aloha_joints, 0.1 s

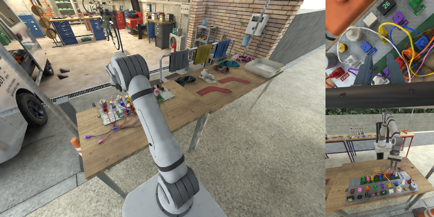R joints 1 40 77 -13 43 45, 772 -42 188, 36 -16 -92, -60 -80 -10, 24. Torso joints 523. Base. Camera -7 105 708, 60 -39 -70, -54 -84 0
[0.011, 0.694, 1.342, -0.227, 0.748, 0.792, 0.21, 0.523, 0.000, 0.000, 0.000]

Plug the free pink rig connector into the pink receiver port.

[0.004, 0.655, 1.320, -0.059, 0.921, 0.766, 0.21, 0.523, 0.000, 0.000, 0.000]
